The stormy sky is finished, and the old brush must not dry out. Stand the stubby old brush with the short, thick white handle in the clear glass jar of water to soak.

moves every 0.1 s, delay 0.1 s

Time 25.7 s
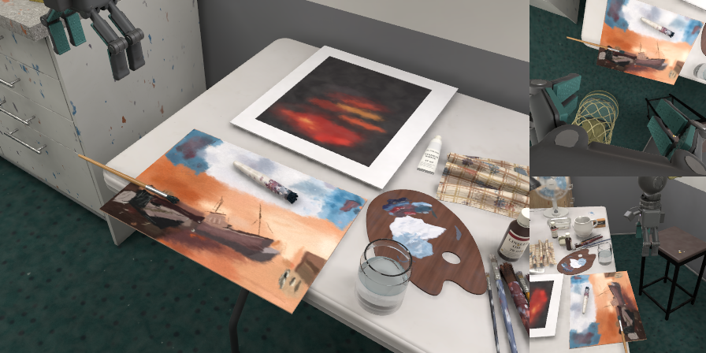C544 R441593409500600499582499443112e399487307

hold
R502501502
R506503505500499500500
R512506510500496500500
R517511515500491500500
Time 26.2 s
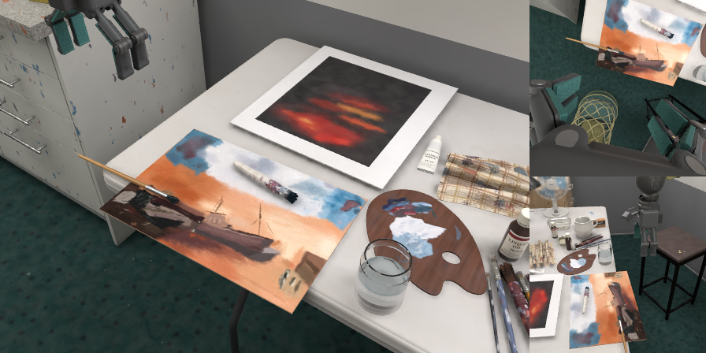C544 R443594412500600499584499445112e402488310

R520515518500487500500
R522517519500484500500
R522519519501482500500
R522522519501482500500
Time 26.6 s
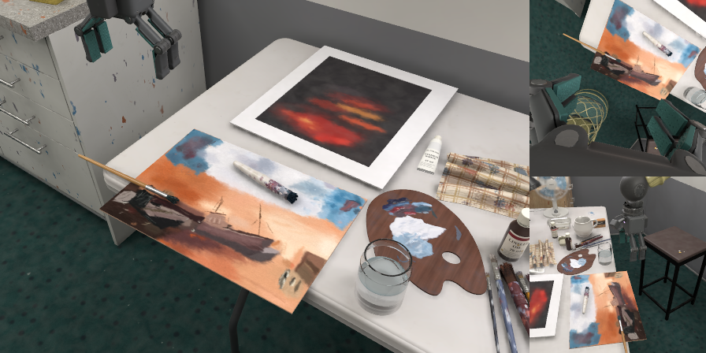C544 R453602420500600499594500466112e414495316

R522525519501482500500
R521527520501482499500
R521528519501482499500
R521529518500482500500
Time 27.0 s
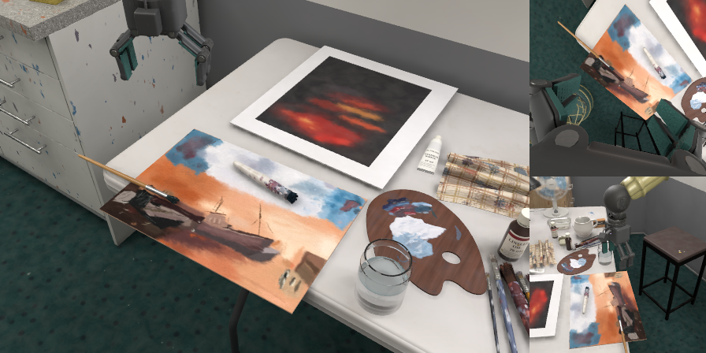C544 R463613428500600499600500493112e427506324

R521531518500482500500
R521532518501482500468
R519533518501482499500
R518534517501482499500
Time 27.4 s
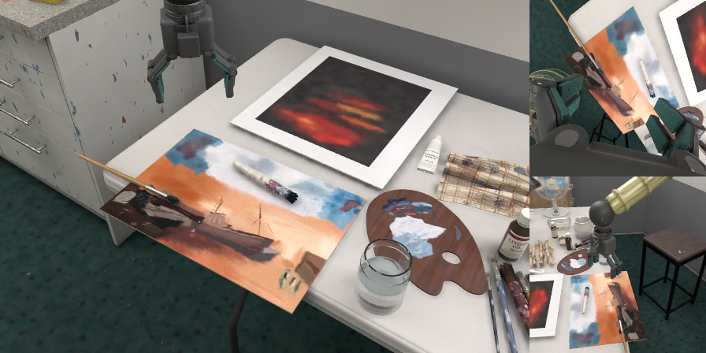C544 R471625435500600499598500518098e436516330

R518536516501482500500
R517536515501483500500
R516537515501482500500
R515537514501482500500
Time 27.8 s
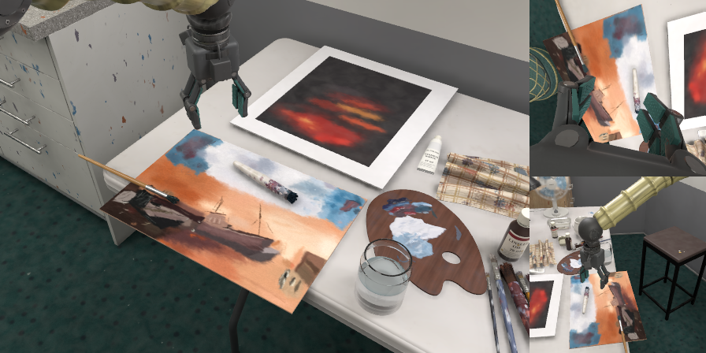C544 R480643443499600499588501547080e447535339

R514538513501482499500
R513538511501482499500
R511537510501483500500
R510537509501485500500
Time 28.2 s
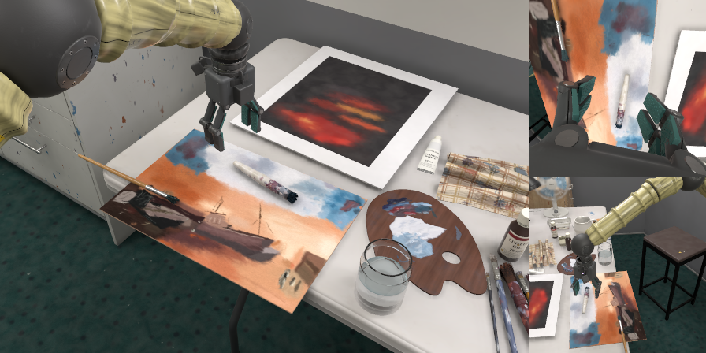C544 R485660448499600500572501569080e453550344

R508534508501490499500
R506529506500495499500
R503520504
R502513502501500500500
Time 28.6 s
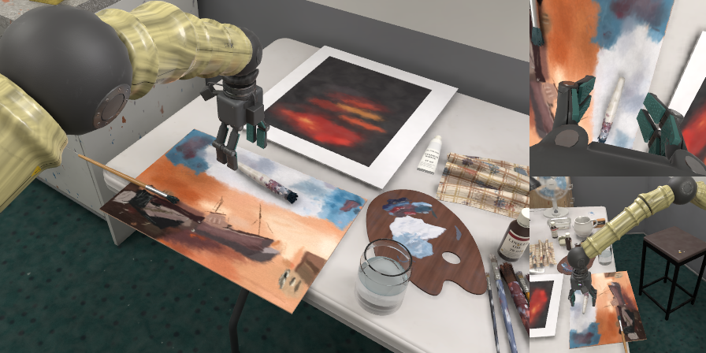C544 R488673451500600499565501576080e455562348

R501506501
hold
hold
hold
R500500499
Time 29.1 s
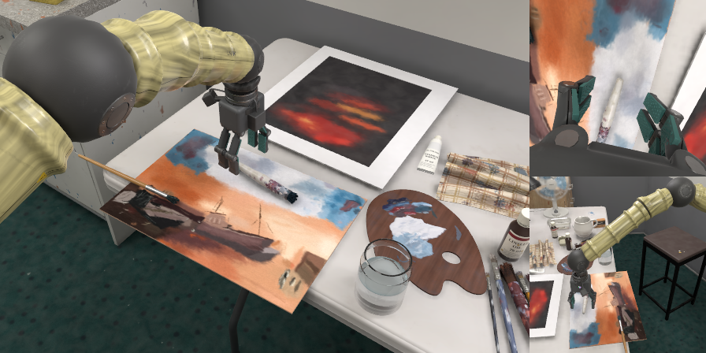C544 R489675451500600500565500576080e455562348

R500504498
R499509498500500500486
R499512498
R499513499500501500467
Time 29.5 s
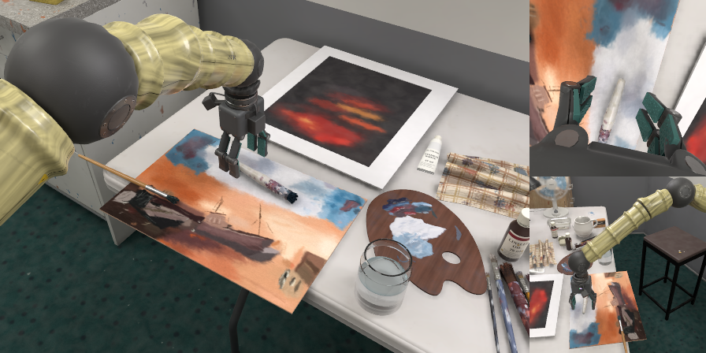C544 R489678450500600500565500576065e456564349

R500510500
R500507500
R499504500
hold
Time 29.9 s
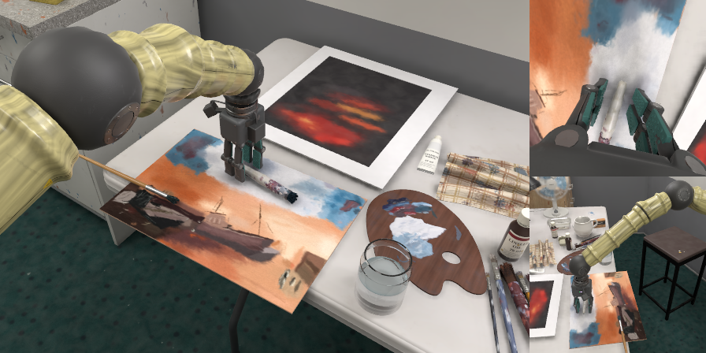C544 R488682450500600500566500576044e456566349

hold
R500499500500500500470
hold
hold
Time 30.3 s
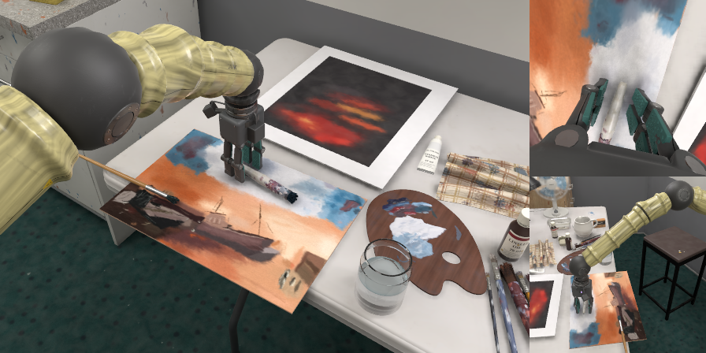C544 R488682450500600500566500576028e456566349

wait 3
R500500499500500500496
hold
R500500500
hold
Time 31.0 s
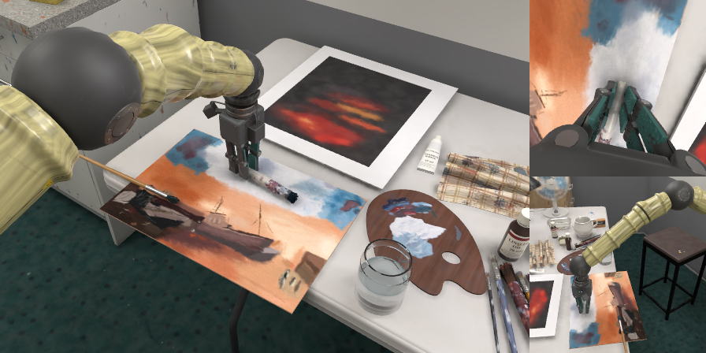C544 R489682450500600500566500576017e456566349

hold
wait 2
R500494500
R500487499
R501475497
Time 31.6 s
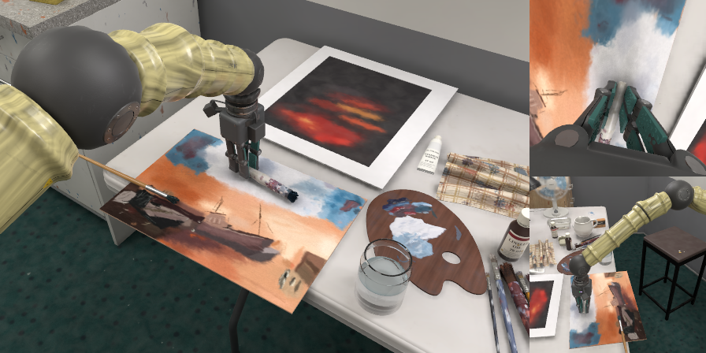C544 R489679450499600500566500575017e456564349

R503465495501500501500
R507456492504500505500
R510453487507500509500e527476463
R513453481510500511500
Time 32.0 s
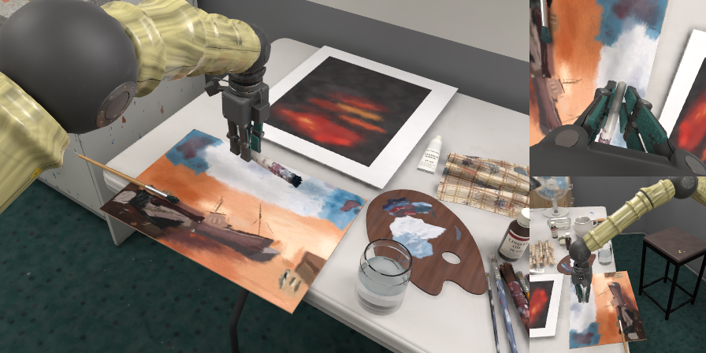C544 R491665447495600505566500575017e458556343

R517454477512501513500
R519457475512501514500
R522461472512501513500
R523465469511501513500
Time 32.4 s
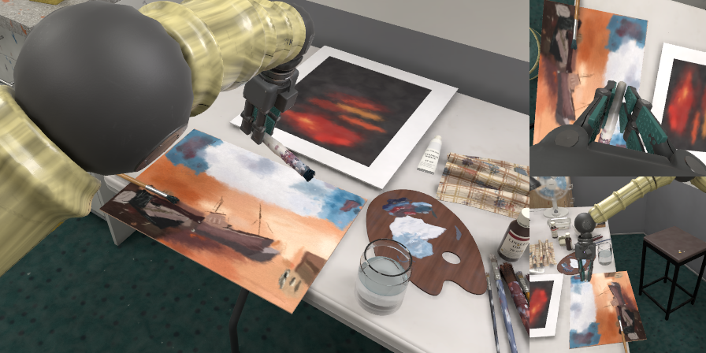C544 R499644436475594524567499574017e477546315

R524467467511501513500
R526470465511500513500
R528472464512500513500
R528476463511501513500
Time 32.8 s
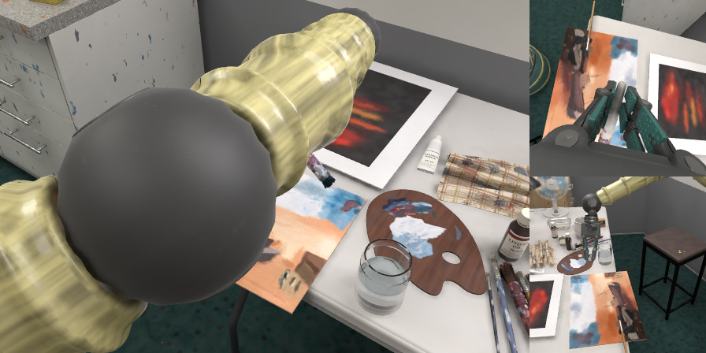C544 R510630421459582540568499573017e490550290

R528479462511501513500
R529482461512501513500
R530485460512500513500
R531488460512500513500
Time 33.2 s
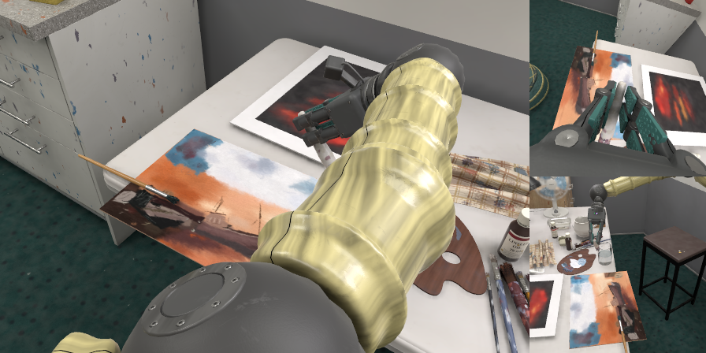C544 R523622403445564553569499572017e499559268

R530491461512501513500
R528494462511501512500
R526497465510501511500
R520501472507500508500
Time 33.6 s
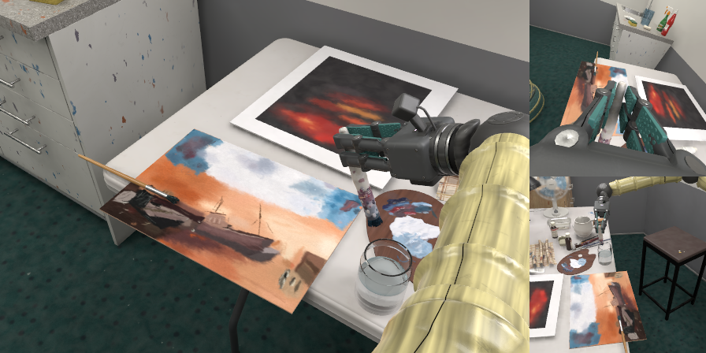C544 R535619388437546563571500571017e503569256

R516502479504500505500
R509502486
R505501492
R501500497
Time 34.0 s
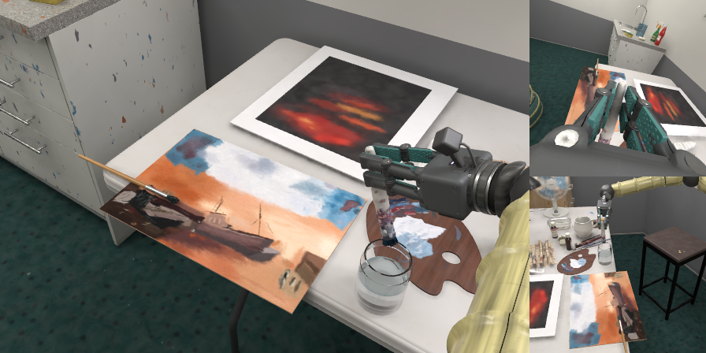C544 R541620379435538565571500571017e505575249

hold
hold
R499499500
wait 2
R499499501
R498499501
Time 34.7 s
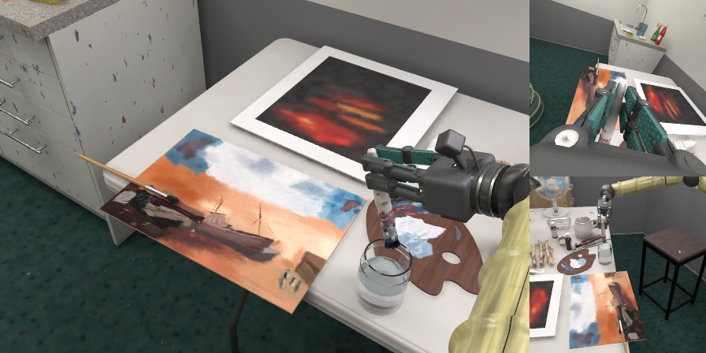C544 R542620379435539565571500571017e505575249

hold
hold
hold
R500503500
R500509499
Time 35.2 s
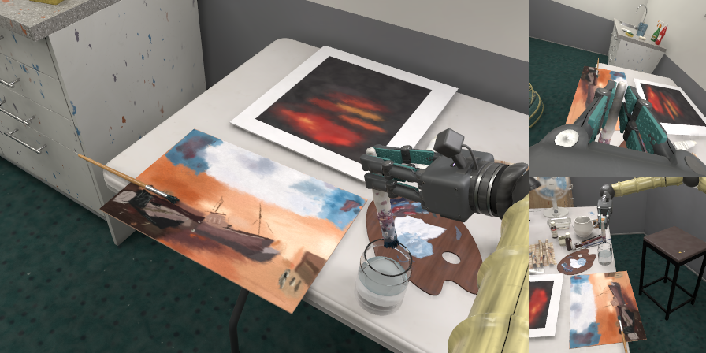C544 R541621379435539565571500571017e505575249

R501518497
R502526496
R503530495
R503532495
